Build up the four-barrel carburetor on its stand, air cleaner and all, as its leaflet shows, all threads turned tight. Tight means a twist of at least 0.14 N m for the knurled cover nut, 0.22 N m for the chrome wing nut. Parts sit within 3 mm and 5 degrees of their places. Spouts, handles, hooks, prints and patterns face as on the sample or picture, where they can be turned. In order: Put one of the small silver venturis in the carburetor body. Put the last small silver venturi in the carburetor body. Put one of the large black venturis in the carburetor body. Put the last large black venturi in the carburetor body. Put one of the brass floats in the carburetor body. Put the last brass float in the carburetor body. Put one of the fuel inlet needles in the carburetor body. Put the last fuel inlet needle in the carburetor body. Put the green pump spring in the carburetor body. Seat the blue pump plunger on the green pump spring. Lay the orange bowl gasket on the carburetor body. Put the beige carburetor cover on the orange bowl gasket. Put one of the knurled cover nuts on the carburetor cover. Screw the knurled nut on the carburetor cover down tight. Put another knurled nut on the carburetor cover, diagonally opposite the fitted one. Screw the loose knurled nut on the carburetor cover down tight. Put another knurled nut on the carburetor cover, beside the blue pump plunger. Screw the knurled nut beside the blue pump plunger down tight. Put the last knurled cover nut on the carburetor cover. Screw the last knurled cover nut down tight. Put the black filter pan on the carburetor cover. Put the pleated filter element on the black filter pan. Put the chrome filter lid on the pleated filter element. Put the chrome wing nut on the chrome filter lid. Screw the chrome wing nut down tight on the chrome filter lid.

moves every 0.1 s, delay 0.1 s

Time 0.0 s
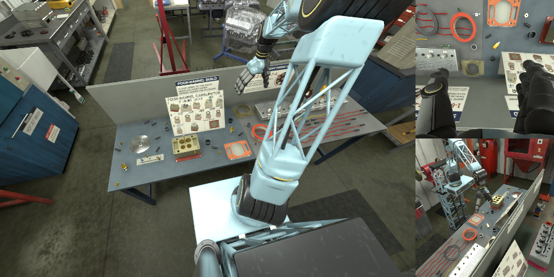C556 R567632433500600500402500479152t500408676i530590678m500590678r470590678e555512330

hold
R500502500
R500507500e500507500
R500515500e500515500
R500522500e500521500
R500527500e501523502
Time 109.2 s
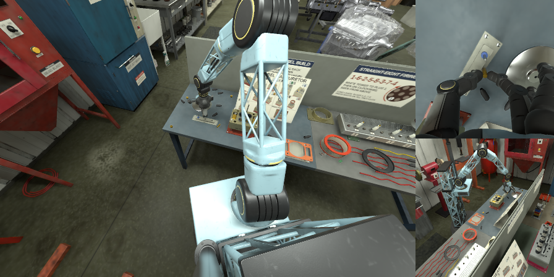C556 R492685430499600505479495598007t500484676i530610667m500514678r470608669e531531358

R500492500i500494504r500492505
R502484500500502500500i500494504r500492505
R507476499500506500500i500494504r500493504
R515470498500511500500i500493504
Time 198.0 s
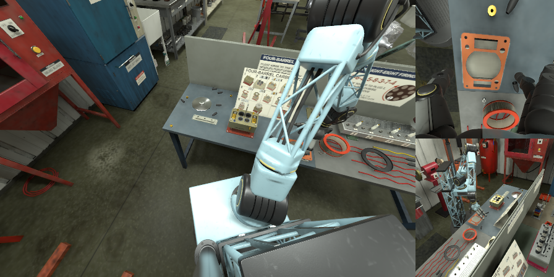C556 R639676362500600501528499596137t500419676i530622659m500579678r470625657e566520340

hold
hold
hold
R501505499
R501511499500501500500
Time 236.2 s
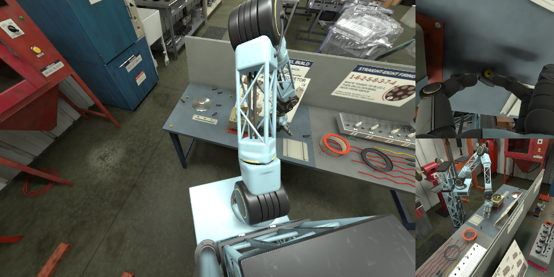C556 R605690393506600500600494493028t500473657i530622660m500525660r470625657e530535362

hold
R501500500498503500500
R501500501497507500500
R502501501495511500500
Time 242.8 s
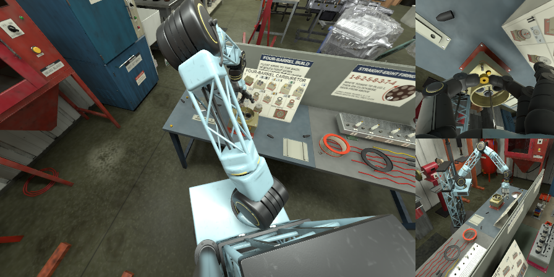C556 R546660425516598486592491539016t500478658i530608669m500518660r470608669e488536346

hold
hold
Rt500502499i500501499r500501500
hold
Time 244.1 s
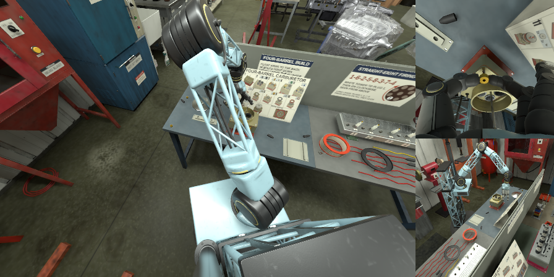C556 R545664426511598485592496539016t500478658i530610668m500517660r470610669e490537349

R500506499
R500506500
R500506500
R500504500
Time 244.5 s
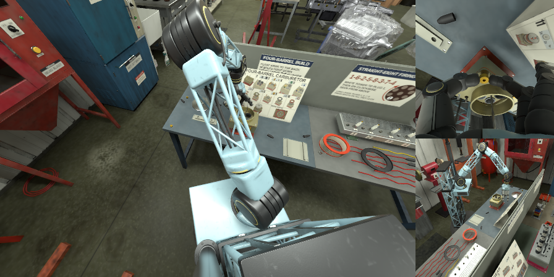C556 R545666426511598485592496539016t500478658i530610668m500517660r470610669e490538350

hold
Rt500503499i500498501
Ri500496502r500499500
R500501500t500503498i500494503m500495498r500497501
Rt500502499i500499501m500497499r500499501
Rt500499500i500503498m500499500r500502499
Rm500501500r500502499
Rt500499500
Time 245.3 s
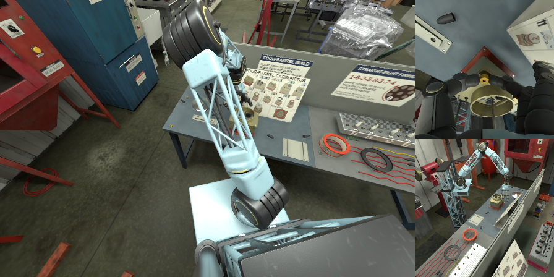C556 R545667426511598485592496539016t500478657i530608669m500518660r470609669e490538350

Rt500499500m500501500
Rt500498500m500501500
Rt500497500m500503500
hold
Rt500499500i500503498r500503498
Ri500508495r500509494
R500499500504500500500t500501500i500510493r500511491
R500499500512500500500i500510493r500510492
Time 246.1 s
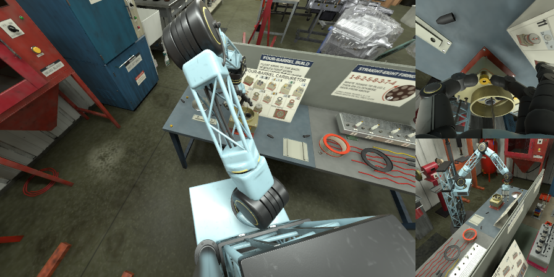C556 R545667426511598485592496539023t500475657i530614665m500522660r470615665e490537349

R497498504516500500500i500508494r500506495
R494498512514500499500r500508493
R489500511508500499500i500502498r500505496
R486502497i500501499r500503497
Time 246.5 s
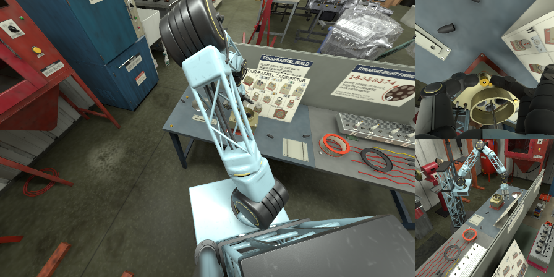C556 R544666429511599502592489538023t500476657i530623658m500522660r470621660e490532344

R492501480i500502498
R506500473e503488484
R519500476e509490492
R524498490m500490496e512495502
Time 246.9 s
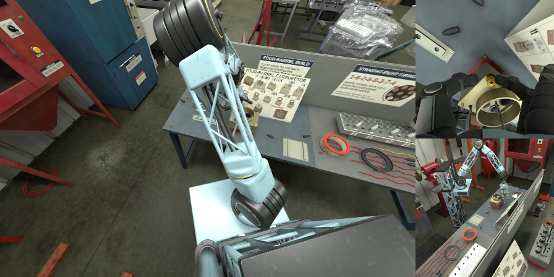C556 R542667424512599505592487538031t500476657i530622659m500530663r470624657e490529339

R521497511m500495498e509503512
R510499527500500500500m500499500e502512519
R493500529e494515516
R480500529
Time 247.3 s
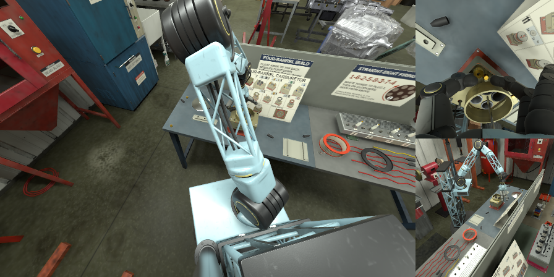C556 R549666425511599504592488538025t500472658i530622659m500521659r470624657e493530342

R478505511t500508498
R480503488t500504499
R491501473t500501500
R507500470
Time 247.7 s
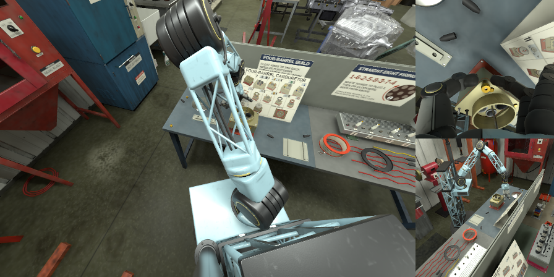C556 R540667428512599505592487538023t500476657i530622659m500523660r470624657e489531340

R519500476
R524498491m500491496
R521497512
R510498527m500499499
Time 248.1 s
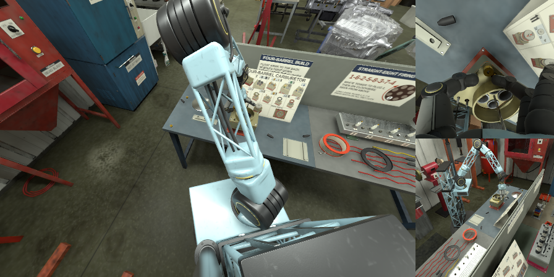C556 R546667422511599505592487538023t500476658i530622659m500523660r470624657e493527339

R493499528i500503497e492516516
R480501529m500501501
R478505511t500508498
R480503488i500504497
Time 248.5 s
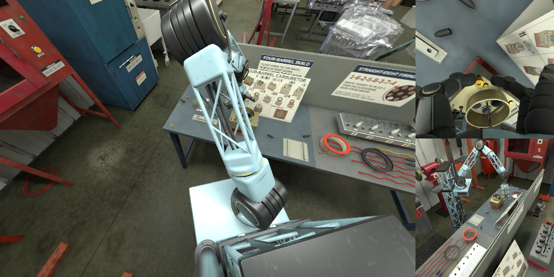C556 R544667431512599505592487538025t500474659i530622659m500522660r470624657e490533343

R491501473t500501499
R507500470i500502498
R519499476t500499500m500495498
R524497491m500491497
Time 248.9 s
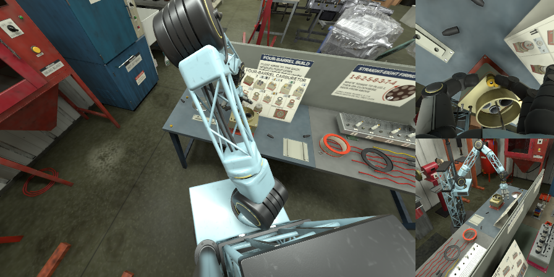C556 R542667424512599505592487538030t500476658i530625657m500530663r470624657e490529338

R520497512
R510499527m500499500
R493500528e492516517
R479501529t500504500
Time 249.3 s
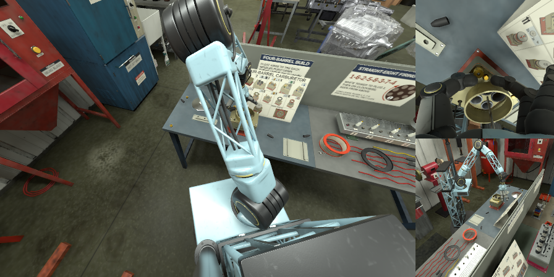C556 R549666425511599504592488538026t500472658i530625657m500521660r470624657e494529342

R478505513t500508498
R480503488
R491501473t500501499
R506500470
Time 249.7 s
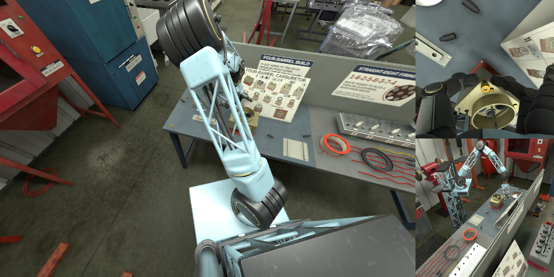C556 R541667430512599505592487537022t500476658i530625657m500522660r470624657e489532342

R520500475t500499500
R525498490m500490496
R520497512m500495498
R509498528m500499500
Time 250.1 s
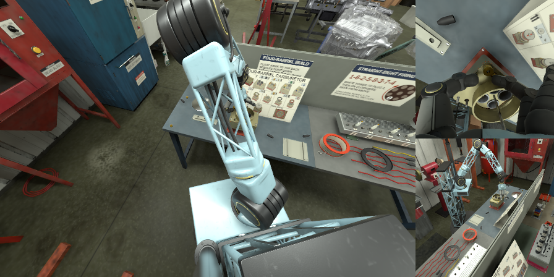C556 R548666422511599505592487538023t500476657i530625657m500522660r470624657e494528340

R493500528e492516516
R480501529t500504500e486515510
R478505511t500508498m500501500e485509501
R479502487e489497488
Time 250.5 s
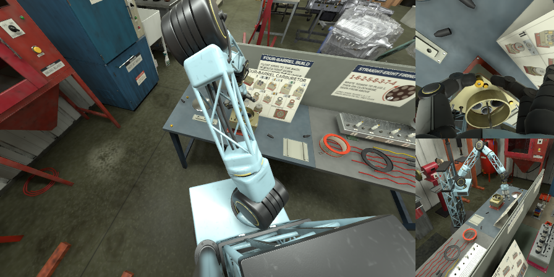C556 R545666431512599505592487538026t500472659i530625657m500521660r470624657e491532344

R491501473t500501500
R507500470
R520500476m500495498
R525497490m500490497
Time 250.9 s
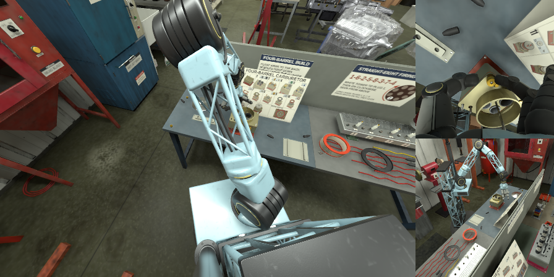C556 R542667424512599505592487538031t500476658i530625657m500530663r470624657e489529338

R521497512
R510498527m500499500
R496500522
R487501511t500504499
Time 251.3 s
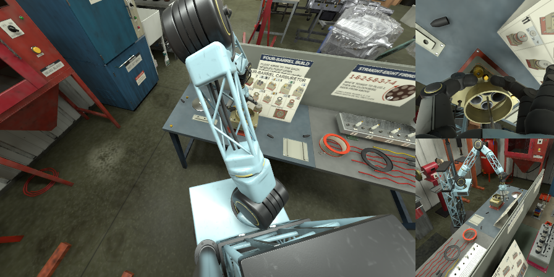C556 R549666425511599504592488538026t500472659i530625657m500521660r470624657e493529342

R489504497t500508497
Rt500507497
Rt500503499
Rt500501500
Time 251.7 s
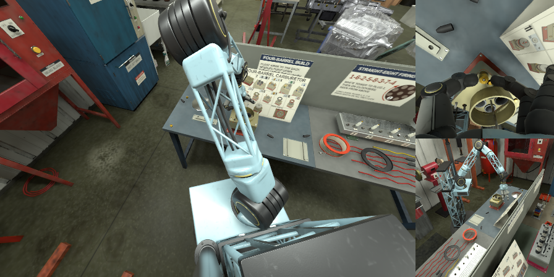C556 R545666426512599505592487537022t500477657i530625657m500522660r470624657e492530341

Rt500499501
R497500505
R493500515
R489501513
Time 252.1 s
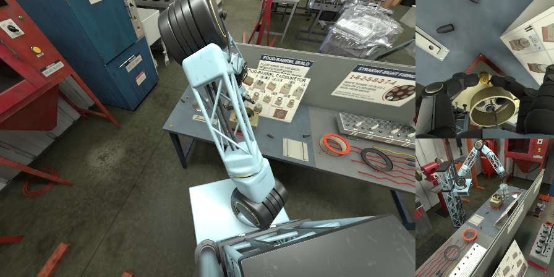C556 R544667427512599505592487537022t500477658i530625657m500522660r470624657e491530341

R486502496e490502495
R492501480
R506500472
R520500476
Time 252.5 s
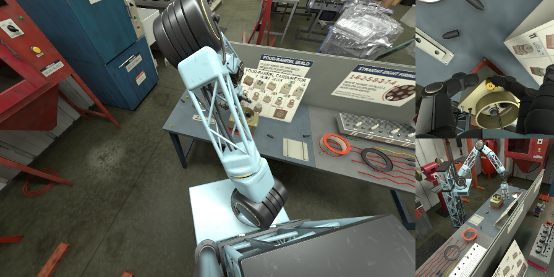C556 R540667427512599505592487538027t500476658i530625657m500527662r470624657e489531340

R525498490m500490497
R520497511m500494498
R510499527m500498499
R494500529m500501500
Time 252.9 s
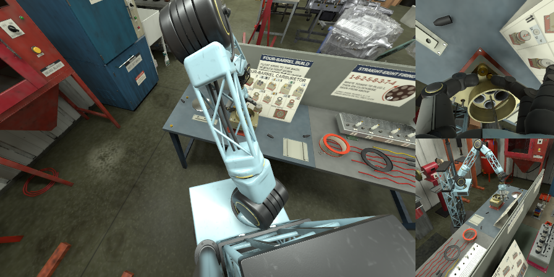C556 R548666424511599505592488537022t500476658i530625657m500522660r470624657e493528340

R481501527m500501500
R478504509t500508497
R480502487t500504498
R492501474t500501499e495490482
